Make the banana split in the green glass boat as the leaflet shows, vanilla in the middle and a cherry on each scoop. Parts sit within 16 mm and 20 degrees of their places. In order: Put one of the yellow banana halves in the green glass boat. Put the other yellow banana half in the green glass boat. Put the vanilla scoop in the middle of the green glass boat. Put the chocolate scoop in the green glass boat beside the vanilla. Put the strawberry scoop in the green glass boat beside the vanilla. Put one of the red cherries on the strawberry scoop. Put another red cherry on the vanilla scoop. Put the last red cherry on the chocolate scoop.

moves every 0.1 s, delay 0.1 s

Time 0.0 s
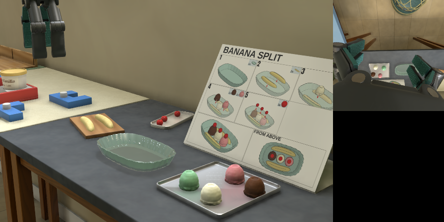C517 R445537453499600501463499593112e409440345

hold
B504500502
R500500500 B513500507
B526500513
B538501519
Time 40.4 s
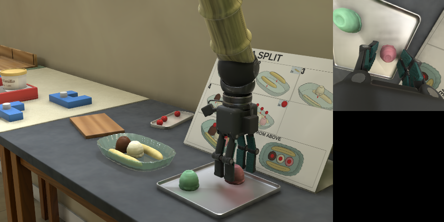C517 R537612498500600500576500565061e492460437

R499499500500500500476
hold
hold
hold
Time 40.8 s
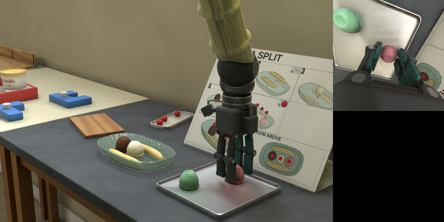C517 R536612498500600500576500565040e492460438

hold
hold
R500490500500500500496
R499479501
R492468505e488481491
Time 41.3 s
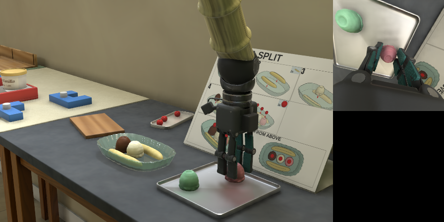C517 R536609498500600500576500565040e491459437

R484464510e483477494
R471470517e479476505
R459480523e478478516
R453490527e478481524
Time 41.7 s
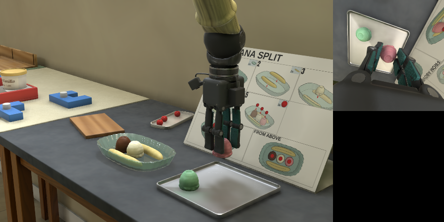C517 R527596503500600500576500565040e484449436

R452496528e479485527
R451499528e480488529
R452500527500500500500e480490528
R455502525
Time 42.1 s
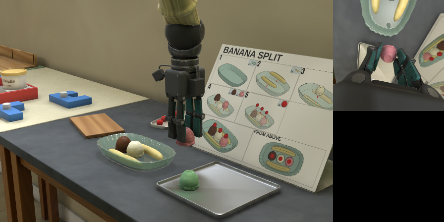C517 R506594515500600500576500565040e474442448

R459503523
R466505520
R473507515
R481508511e497503513
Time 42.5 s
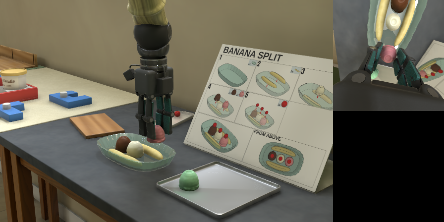C517 R489596525500600500576500565040e464439463

R489508506e501504508
R495505502e501503504
Re500501501
hold
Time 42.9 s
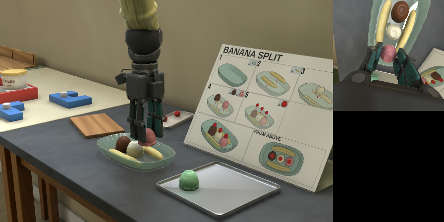C517 R486599527500600500576500565040e464440465

hold
R500509501
R499518502
R499523502
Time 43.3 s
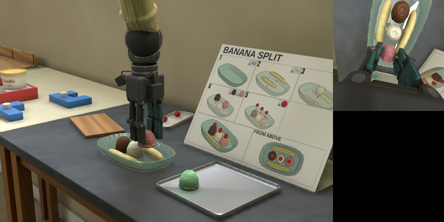C517 R485601527500600500576500565040e464441466

R499521500
R500516499
R500510500500500500510
R500505501500500500509
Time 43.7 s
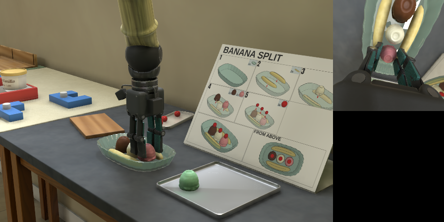C517 R485609527500600500576500565040e466446473

hold
hold
hold
hold
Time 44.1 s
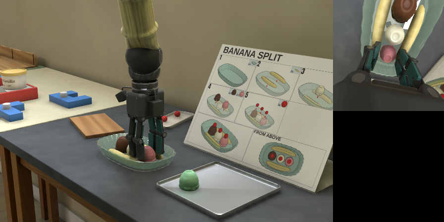C517 R485610527500600500576500565049e466447474

R500491500
R500481503500500500480e498490486
R503475515
R507476528500499500500
